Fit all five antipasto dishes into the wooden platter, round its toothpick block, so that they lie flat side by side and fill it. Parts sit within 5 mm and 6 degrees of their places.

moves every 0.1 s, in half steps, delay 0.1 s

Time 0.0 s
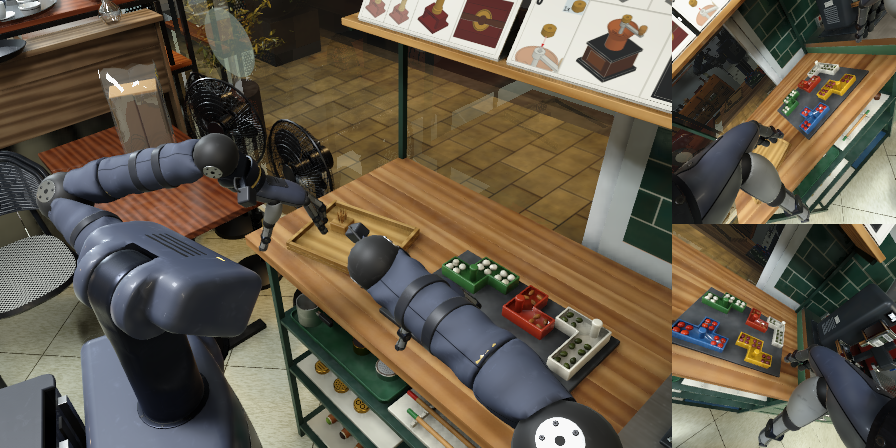C537 R529668400500600500592500539096t515488623i521606624m504606625r487607622l472604602e545621319 L471660454500600500408500461096t515512623i521394624m504394625r487393622l472396602e371633456

hold
B505500495
B517500483
B529499471
B532499467
R513504500 L513502500 B524499476
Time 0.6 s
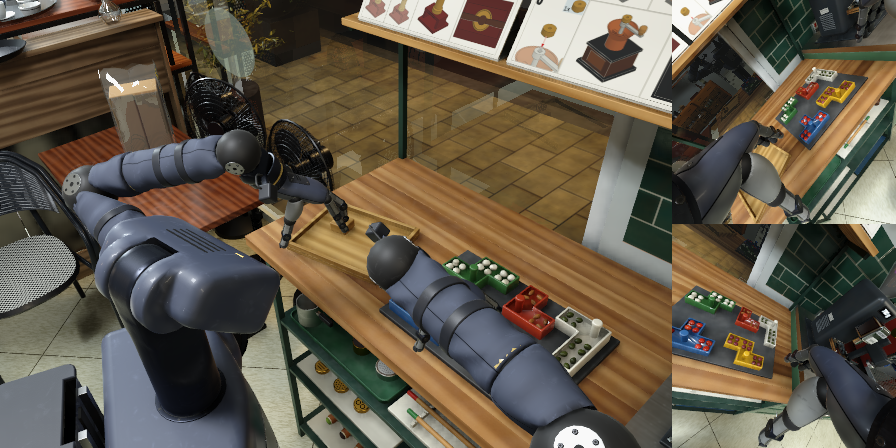C537 R539668397500600500594500534096t515488623i521606624m504606625r487607622l472604602e550621316 L484660455501600500406500466096t515512623i521394624m504394625r487393622l472396602e383633461

hold
R483492496
L479496498
hold
hold
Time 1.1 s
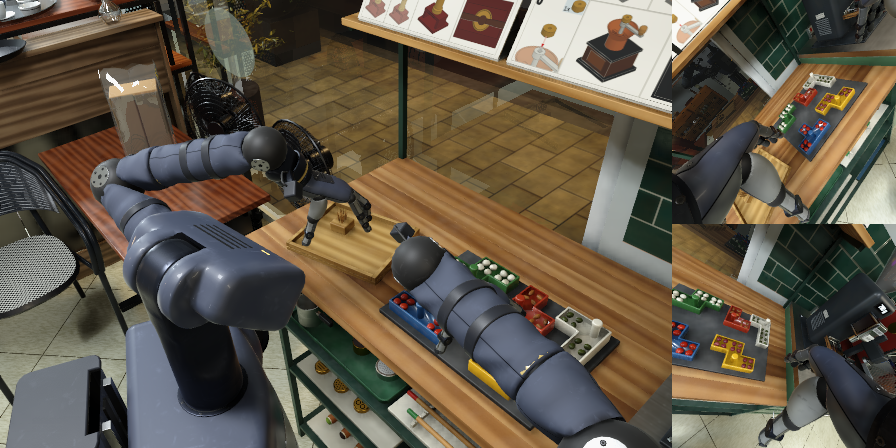C537 R544668395501600500595499531096t515488623i521606624m504606625r487607622l472604602e555621314 L491660455501600500405501469096t515512623i521394624m504394625r487393622l472396602e393633466

hold
hold
hold
R494498500
hold
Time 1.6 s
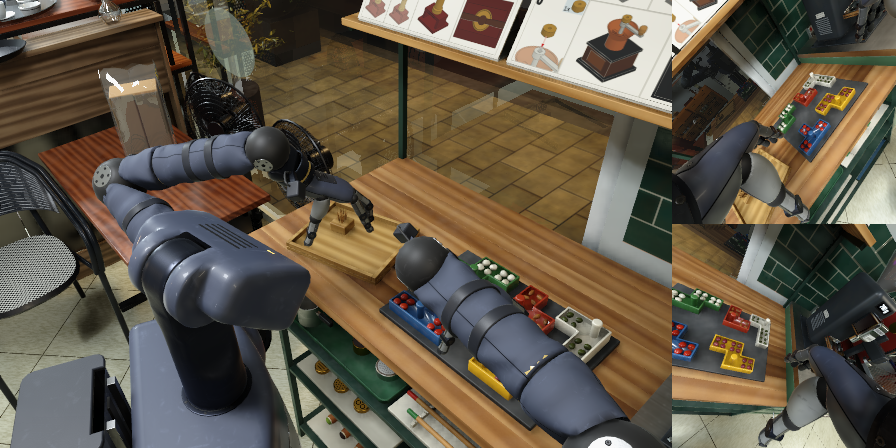C537 R545668396500600500595500531096t515488623i521606624m504606625r487607622l472604602e555621314 L492660455500600500405500469096t515512623i521394624m504394625r487393622l472396602e393633466

hold
Li501500500r500505501
Lm501500500r500528499l501515506
Li502500500m502500500r501560478l505546502
Lr502557452l507562477
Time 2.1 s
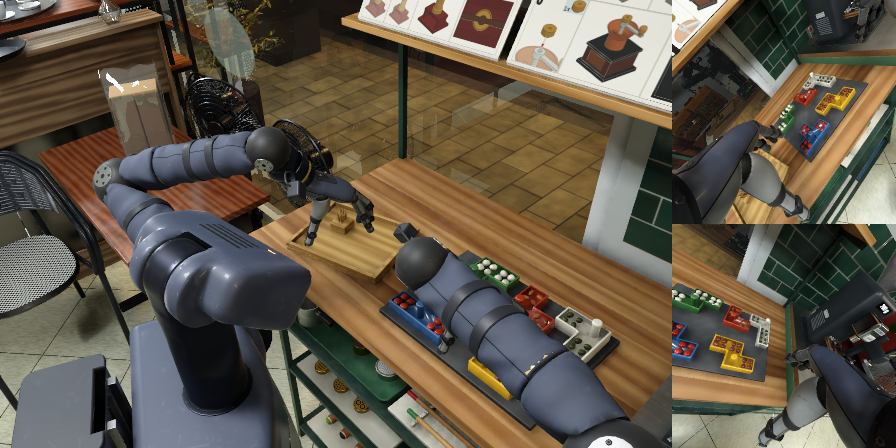C537 R545668396500600500595500531096t515488623i521606624m504606625r487607622l472604602e555621314 L492660455500600500405500469096t515512623i522394624m505394625r487414622l473406607e393633466

Lr505531448l506545453
R501500499 Ll503516461
Lr500500490l500500480
Lr500500498l501500496
Lt500494501i500510501m500507500l501500497
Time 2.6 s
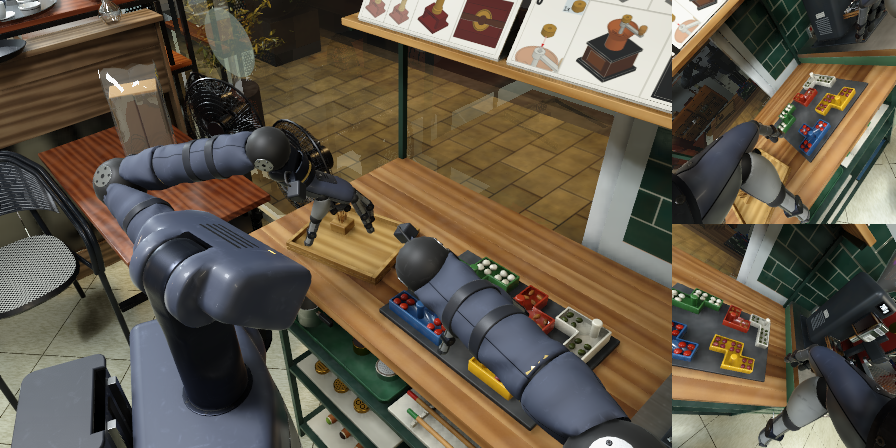C537 R545668395500600500595500531096t515488623i521606624m504606625r487607622l472604602e555621314 L492660455500600500405500469096t515512623i523394624m506394625r490460567l478461562e393633466

R497500497 L503500500t500488501i500515501m500512500
R491500490 L511504503t500488501i501513500m500512500
R478498476 L522508509500502500500t500487500i501511500m500512500
R472498463 L536516516t500488500i500512500m500512500
R471500451 L556524522500504500500t500487500i500512500m500512500
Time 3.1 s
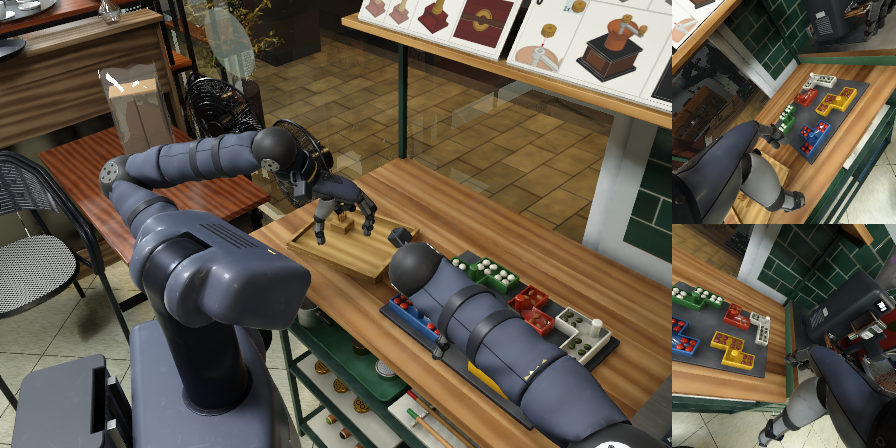C537 R542668392500600500595500531096t515488623i521606624m504606625r487607622l472604602e555620312 L495661456500600500405500470069t515496624i524414625m506410625r490460566l479461560e396633467

R479500438 L571534527500506500500t500488500i500512500m500512500
R493500430 L584546532500506500500t500489500i500511500m500512500
R507500425 L590556536501506499500t500490500i500505500m500511500
R525500420 L592564538501506499500t500496500i500504500m500505500
R533502421 L592570538501504499500t500497500m500503500
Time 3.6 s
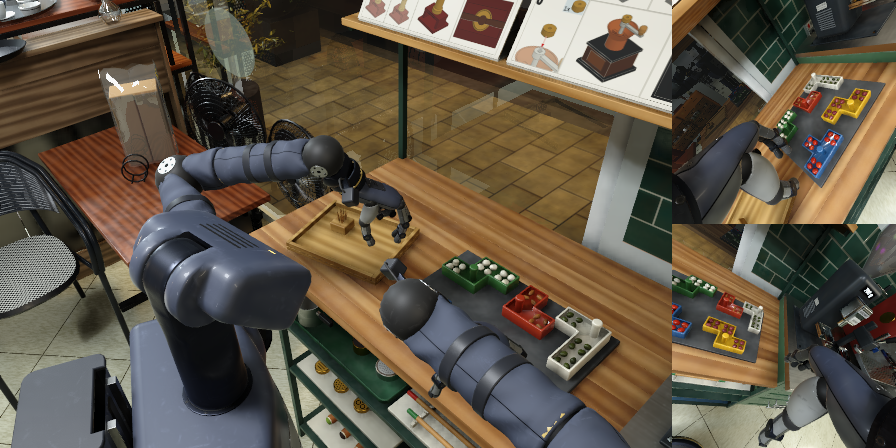C537 R540668374500600500595500531096t515488623i521606624m504606625r487607622l472604602e556620298 L516673465500600499403499475034t515478624i524429625m506429625r490460566l479461560e415642481

R538500429 L593574537501504499500e598618521
R536500445 L593576537501506499500t501492498i499505499m500505498r500500498l500500498
R524500467 L592574538501506499500t500498500i500501500m500501500r500500499l500500499
R511500485 L592570538501506499500i500499500
L592562541503506500500r500500501l500500501
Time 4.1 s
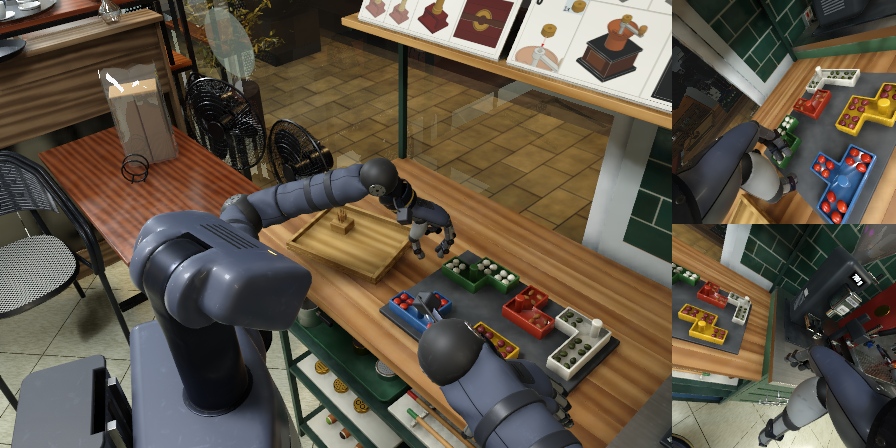C537 R548668360500600500595500531096t515488623i521606624m504606625r487607622l472604602e555626278 L541693475500600499402499479026t515474624i523433625m506432625r490460565l479461559e441670486

L589554538503506500500i500498500
L582542533503506497500
L570530529
L553520522501504499500
L536510516
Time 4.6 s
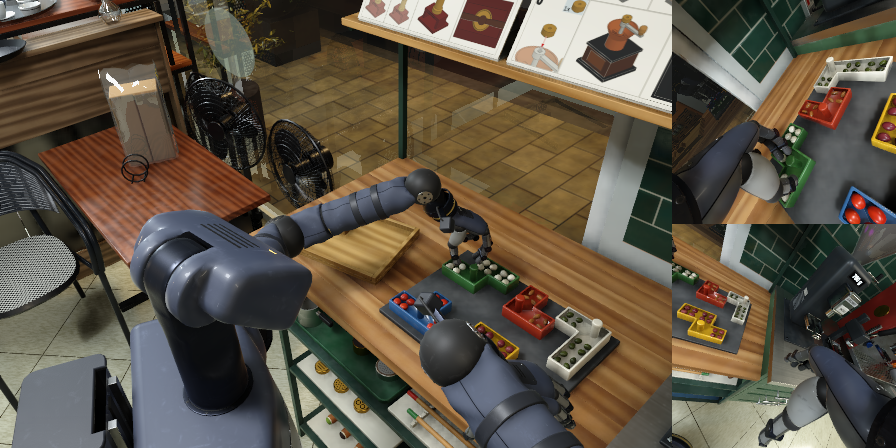C537 R549668360500600500595500531096t515488623i521606624m504606625r487607622l472604602e555626277 L562706484499600499401499484029t515475624i524431625m506432625r490460566l479461560e461682481

L519504509
L507500505
L501498501
hold
hold
L499512501501500499500
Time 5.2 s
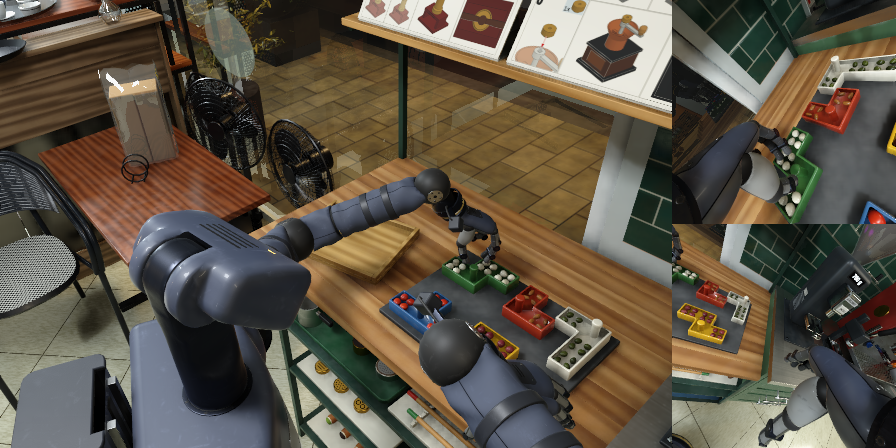C537 R549668360500600500595500531096t515488623i521606624m504606625r487607622l472604602e555626277 L565707486499600500401499485029t515475624i524431625m506432625r490460566l479461560e466683480

L496524501
L497536500
L500540500t500495500i500504500m500504500
L500536500m500505500
L500524500t500495500i500505500m500505500
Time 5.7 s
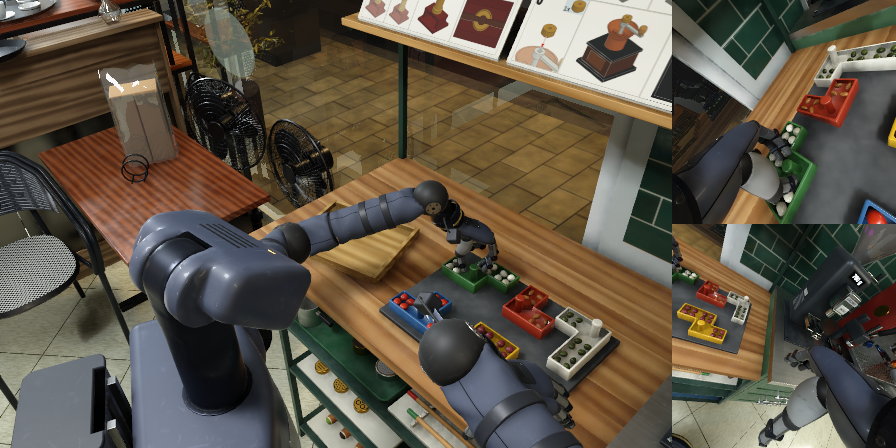C537 R549668360500600500595500531096t515488623i521606624m504606625r487607622l472604602e555626277 L565715486500600500401500485025t515473624i524433625m506434625r490460566l479461560e464686479

L500512500t500495500i500505500m501505500
Lt500496500i500505500m501505500
Lt500496500i500505500m500505500
L500500500t499500500i500505500m500506500
Lt500501500i500505500m500506500
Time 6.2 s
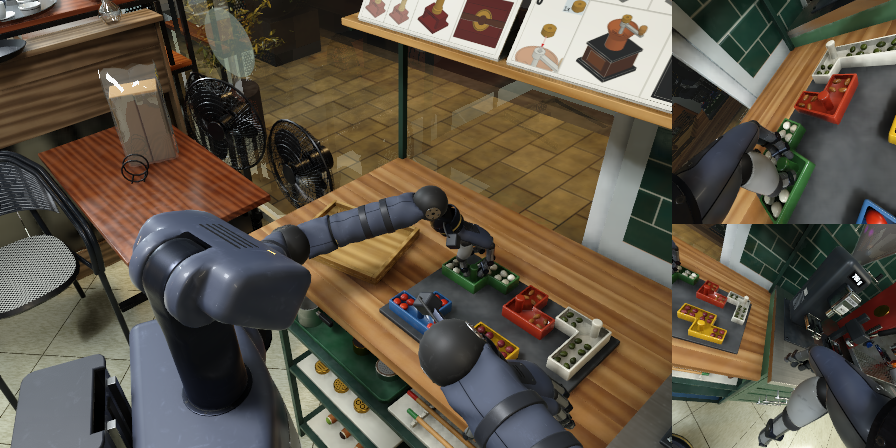C537 R548668360500600500595500531096t515488623i521606624m504606625r487607622l472604602e555626277 L565717486500600500401500485012t515468625i524440625m506442626r490460566l479461560e464687479

Li500505500m500501500
Lt500497499i500501500m500502499
Lt500490498i499502499m499504498r500500499l500500499
Lt501485496i499505498m499507497r500500497l501500497
hold
Li499507498m500508497r500500497l501499497
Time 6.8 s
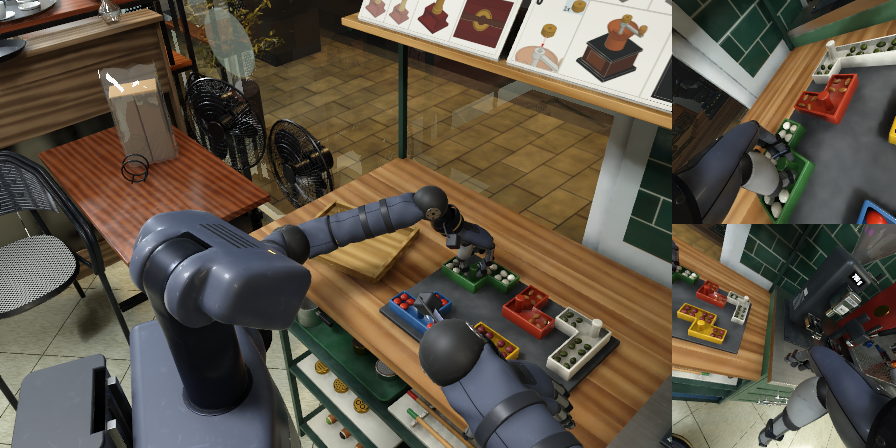C537 R549668360500600500595500531096t515488623i521606624m504606625r487607622l472604602e555626277 L565717486500600500401500485009t515467625i524443626m506444626r490460565l479461559e464687479

L500498500r500500497l501499497
L500492500r500500497
L500482500r500500497l500500498
L500462500t501486495i498506497m499508496r500500497l500500498
L499448499t501484495i498507497m499509495l500500498
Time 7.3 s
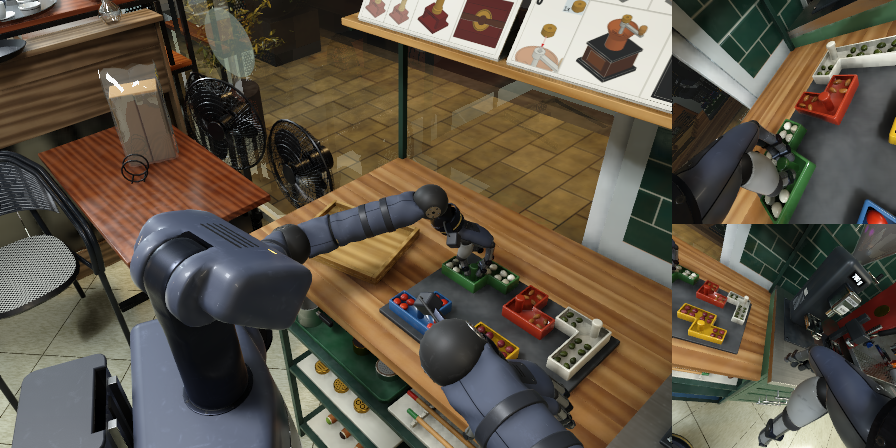C537 R549668360500600500595500531096t515488623i521606624m504606625r487607622l472604602e555626277 L565716486500600500401500485008t515467625i524444626m507444626r491460560l479460554e464686479

L499448499t501483494i498508496m499510494r499499498l500499498
L500456497t501483494i498509496
L501474499501500499500i498509497
Lr500499499l500499499
hold
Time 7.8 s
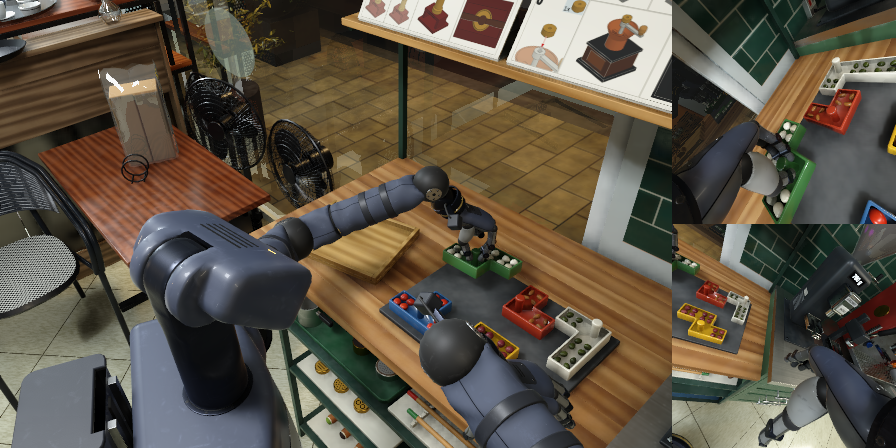C537 R549668360500600500595500531096t515488623i521606624m504606625r487607622l472604602e555626277 L565705486500600501401500485007t515466624i524444625m506444626r490459557l479459552e466683480

hold
L494496503r500498499
L488496508500498500500
L472496523501496499500
L452498539501492499500
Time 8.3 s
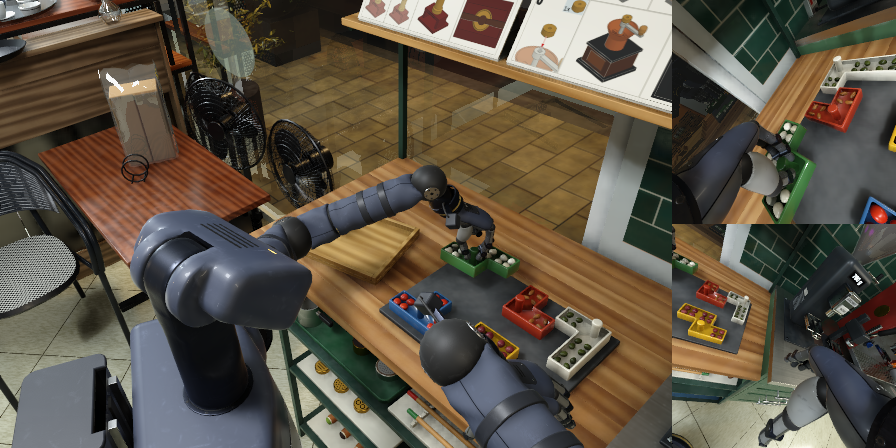C537 R549668360500600500595500531096t515488623i521606624m504606625r487607622l472604602e555626277 L564705488500600501401500484007t515466624i524444626m506444626r490457556l478458551e465683481

L429498559503490497500
L415498570503488497500
R499498499 L406496578504488499500e399450520
L403496581504486499500
L402496579504486499500
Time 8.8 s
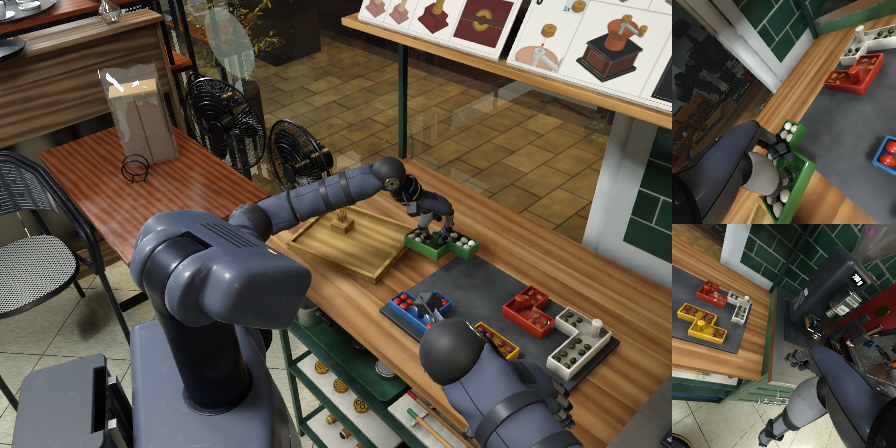C537 R549668360500600500595500531096t515488623i521606624m504606625r487607622l472604602e555626277 L543705505502600504403502474007t515466624i524444626m506444626r490457556l478458551e444676485

L403498578503488497500
L406498578503488497500
L412500575504488499500
L425504563504488499500
L441510548503490497500
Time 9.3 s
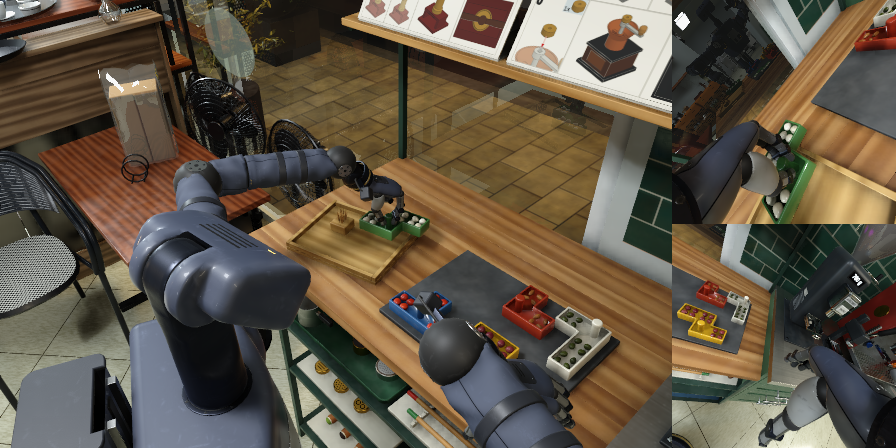C537 R549668360500600500595500531096t515488623i521606624m504606625r487607622l472604602e555626277 L518706526502600507407505463007t515466624i524444626m506444626r490457556l478458551e422647484

L465510530501494499500
L482506516
L493502504
L497498500
hold
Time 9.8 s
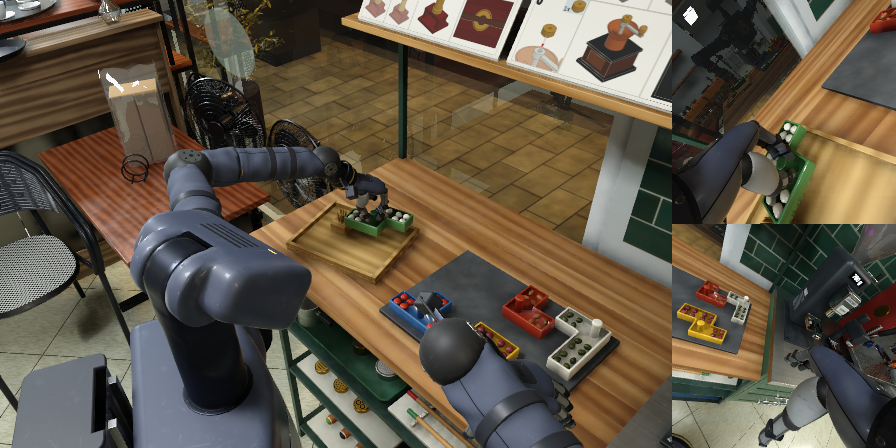C537 R549668360500600500595500531096t515488623i521606624m504606625r487607622l472604602e555626277 L511708532503600508409506460007t515466624i524444626m506444626r490457556l478458551e420640482

hold
hold
Lt500484495i498510496
L500500497503500500500
L500502494504498499500
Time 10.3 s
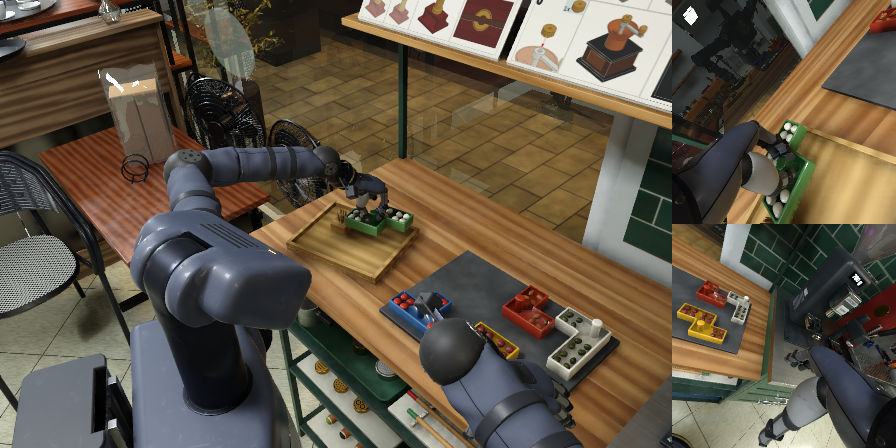C537 R549668360500600500595500531096t515488623i521606624m504606625r487607622l472604602e555626277 L511708532503600508409506460007t515466624i524444625m506444626r490457556l478458551e419640482

L499508496
L499516499503500500500
L499522499
L499524499
L500522500
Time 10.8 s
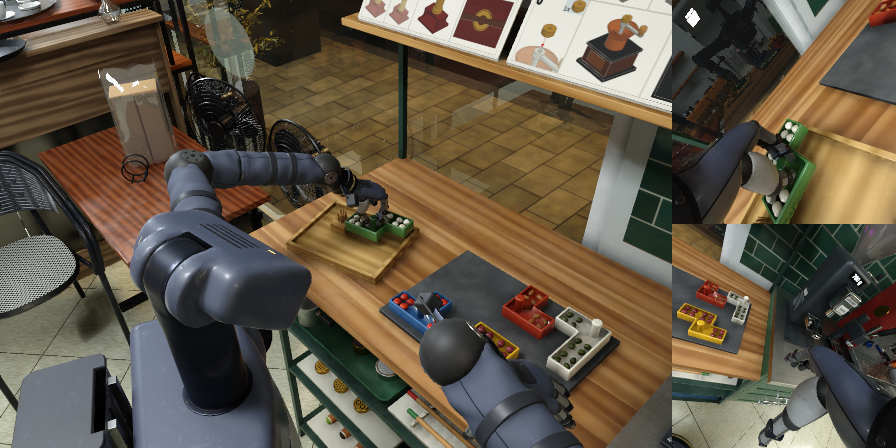C537 R549668360500600500595500531096t515488623i521606624m504606625r487607622l472604602e555626277 L511712531503599510409507460007t515466624i524444625m506444626r490457556l478458551e420640482

L501518501
L501512501
L501506501
L501502499
hold
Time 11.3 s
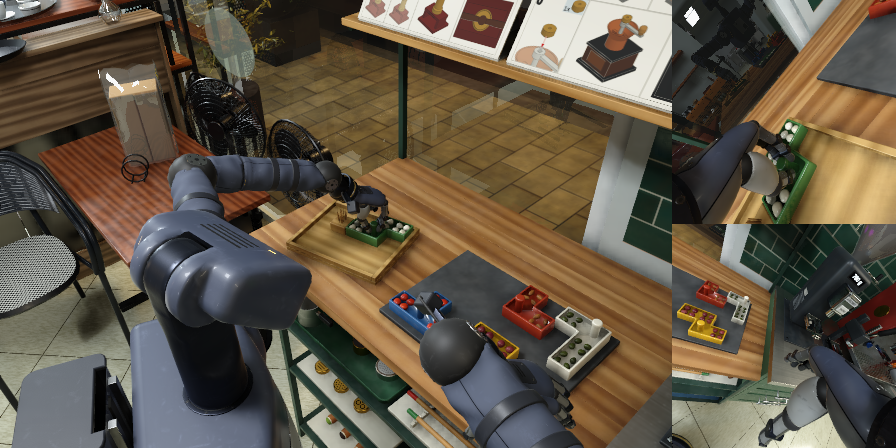C537 R549668360500600500595500531096t515488623i521606624m504606625r487607622l472604602e555626277 L511717532503599510409507460007t515466624i524445625m506444626r490457556l478458551e421643483

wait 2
L500496500
L500494500500498500500
L500494500500496500500
L500494497500496500500
L500498497
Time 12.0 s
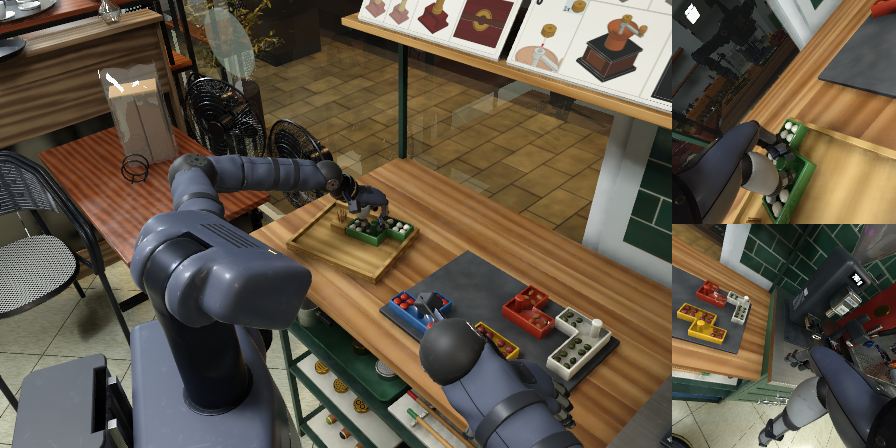C537 R549668360500600500595500531096t515488623i521606624m504606625r487607622l472604602e555626277 L511716532502599510410506458007t514466624i524445625m506444626r490457556l478458551e421643483

L500502500501498499500t502483495m499511495
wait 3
L499500499t501492497i498505498m500506497
L499500499500500500500t500501500i500501500m501500500
Lt500502500i500499500m500498500
L500498500t500503500i500497500m500497500
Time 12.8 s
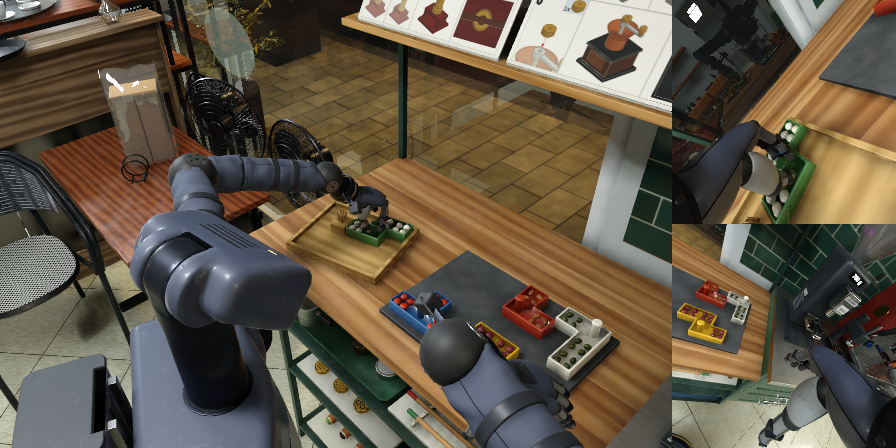C537 R549668360500600500595500531096t515488623i521606624m504606625r487607622l472604602e555626277 L511717531503599510410507457008t514467624i524444625m505443627r490457556l478458551e421643483

L500494500t500504500i500496500m499497500
L500488500t500507500i500491500m500491499r500501502l500501501
L503470497t501507500i500490500m500489499r500503503l501503503
L510452491t501504500m501492499r500501505l500502505
L527448476499500501500r500501503l500501503
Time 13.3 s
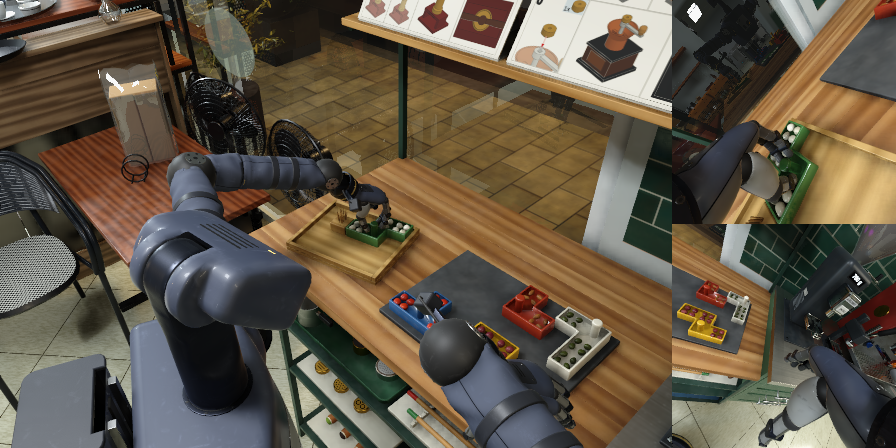C537 R549668360500600500595500531096t515488623i521606624m504606625r487607622l472604602e555626277 L511714531503599510410507457025t514474625i524435626m505434626r490458558l478460552e420642483

L546456458r500500502l500500502
L568474441499502501500r500500502l500499503
L582490427497502500500r500500502
L591498422497500500500r500500502e565652511
L594498422497500500500r500500502l501500501
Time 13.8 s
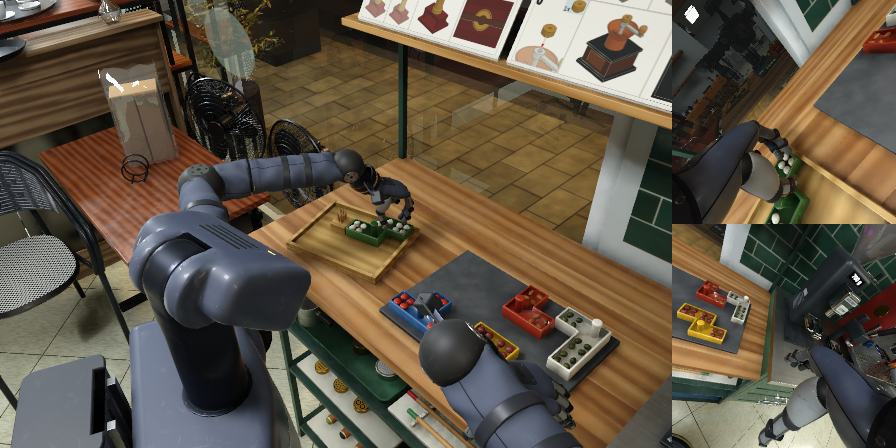C537 R549668360500600500595500531096t515488623i521606624m504606625r487607622l472604602e555626277 L525704519502600509410505458030t515476624i524431626m506430625r490459562l478460557e425655485

L599496415r500500502
L597500414499500501500r500500502
L597498414499500501500l500501501
L596500415499502501500r500501501
L594500416497502500500
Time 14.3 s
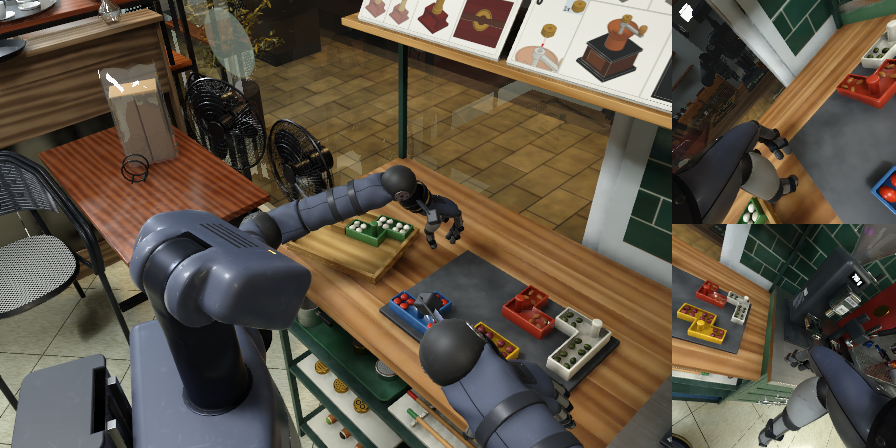C537 R549668360500600500595500531096t515488623i521606624m504606625r487607622l472604602e555626277 L551704497501600506410504457030t515476624i524431626m506430625r490459565l479460559e452682483

L594500416
L594500416497500500500
L596500415
L596500415497502500500
L594500416
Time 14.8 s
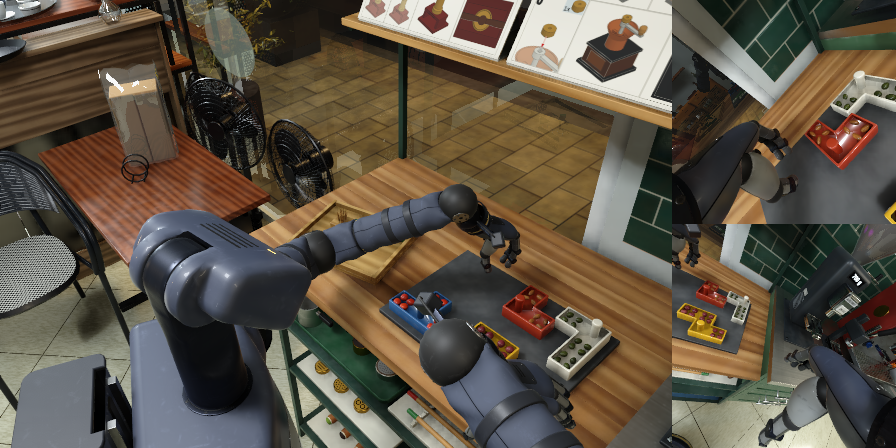C537 R549668360500600500595500531096t515488623i521606624m504606625r487607622l472604602e555626277 L577704475501600504409502458030t515476624i524431626m506430625r490460566l478461559e481687472

L596500418497500500500
L594500416
L593500418
L587500423499502499500e572464431
L574506435497502500500
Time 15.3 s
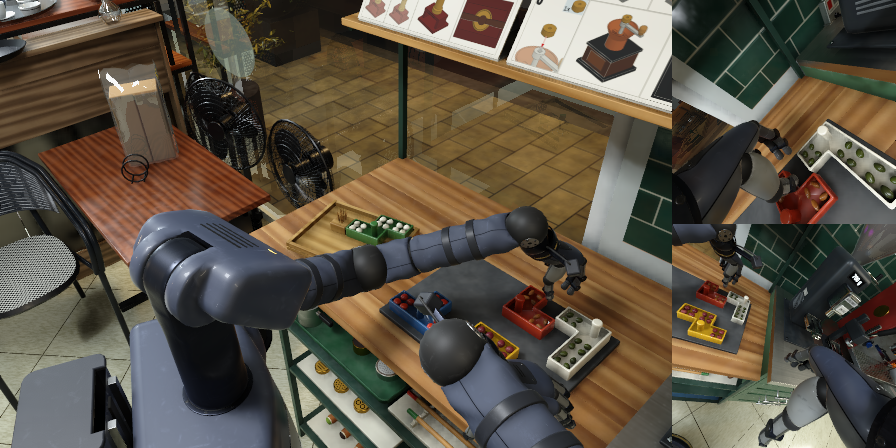C537 R549668360500600500595500531096t515488623i521606624m504606625r487607622l472604602e555626277 L603704452500600502409501459030t515476625i524431626m506430625r490460566l478461559e506683454

L556510451
L534512472
L516510488
L506506497
hold
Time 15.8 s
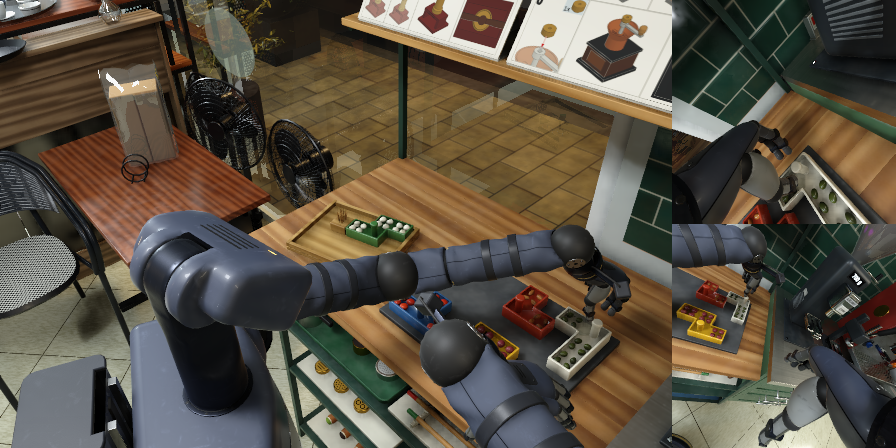C537 R549668360500600500595500531096t515488623i521606624m504606625r487607622l472604602e555626277 L616706441499600501409500459030t515476624i524431626m506430625r490460566l478461559e516677442

hold
hold
L499512501
L500526503499500499500
L500538503
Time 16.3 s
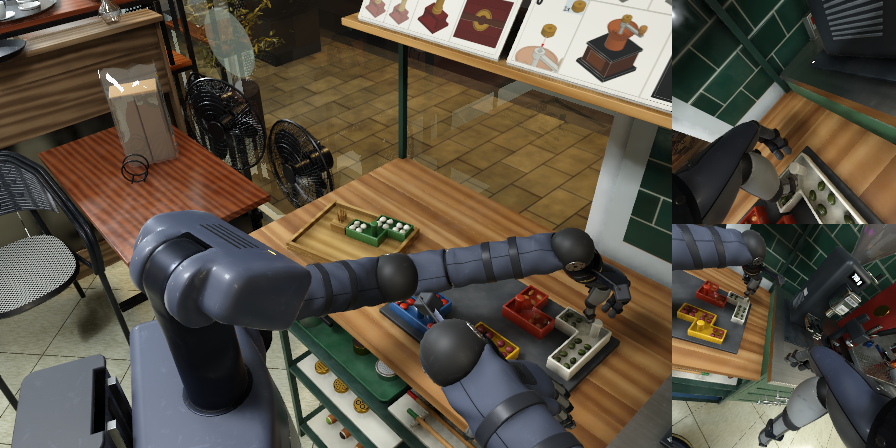C537 R549668360500600500595500531096t515488623i521606624m504606625r487607622l472604602e555626277 L617708441500600501409500459030t515476624i524431626m506430625r490460566l478461559e516678441

L500542500t500495500i499505500m500504500
L500536500i499506500m500505500
L500524500t500495500i500506500m500505500
L500512500t500495500i500506500m500505500
Lt500496500i500506500m500505500
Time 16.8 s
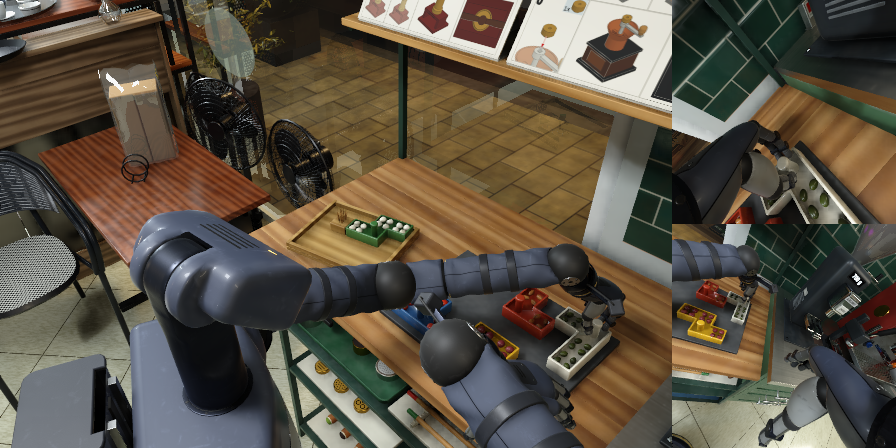C537 R549668360500600500595500531096t515488623i521606624m504606625r487607622l472604602e555626277 L617717441500600500409500459019t515470625i524437626m506436625r490460566l478461559e515682441

Lt500495500i500506500m500505500
Lt500495500i500506500m500505500
Lt500499500i500501500m500505500
Lm500503500
Lt500492497i499506498m500503498
Lt501485495i498510497m500505497r500500497l501499498
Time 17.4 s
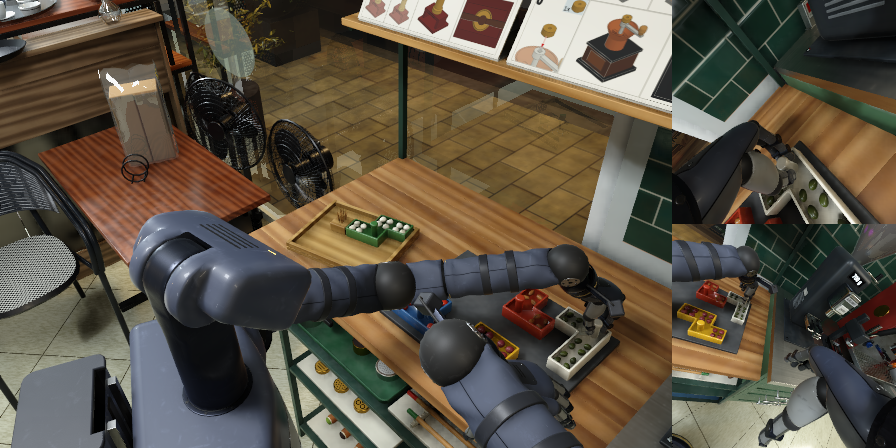C537 R549668360500600500595500531096t515488623i521606624m504606625r487607622l472604602e555626277 L617717441501600500409501459010t515467625i524442626m506442626r490460566l478461559e515682441

Lt501483494i498510496m500506496
Lt501486496i498508497m500505497r500500497l501500497
Lt501487496r500500497l500500498
L500498500r500500497l500500498
L500492500r500500497l500500498
